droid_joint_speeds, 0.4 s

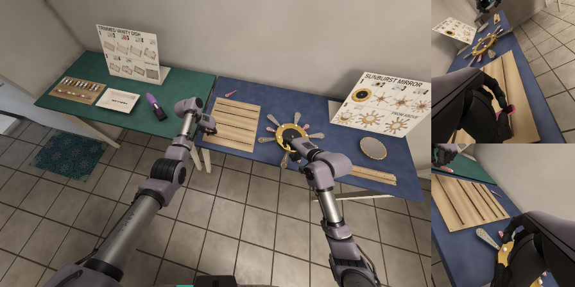R joints -6 33 121 33 -66 3, 470 -350 134, 13 4 -99, 96 25 13, 20, tips 16 22 108, 23 71 109, 5 43 74, -11 40 66, -27 38 60. L joints 51 -12 37 29 -84 -84, 611 39 59, 0 0 -100, 2 100 0, 1, tips 15 -34 108, 22 -55 110, 5 -45 63, -12 -43 56, -28 -40 51. Torso joints 634. Base. Head 0 66. Camera 220 0 786, 41 0 -91, 0 -100 0

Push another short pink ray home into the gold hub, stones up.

[0.00, 0.00, 0.00, 0.00, 0.00, 0.00, 0.79, 0.000, 0.000, 0.000, 0.000, 0.000, 0.000, 0.000, 0.000, 0.000, 0.000, 0.000, 0.000, 0.000, 0.000, 0.000, -0.08, -0.02, 0.35, -0.03, -0.24, 0.14, 1.00, 0.000, 0.000, 0.000, 0.000, 0.000, 0.000, 0.000, 0.000, 0.000, 0.000, 0.000, 0.000, 0.000, 0.000, 0.000, 0.000, 0.000, 0.000, 0.000, 0.00, 0.00]
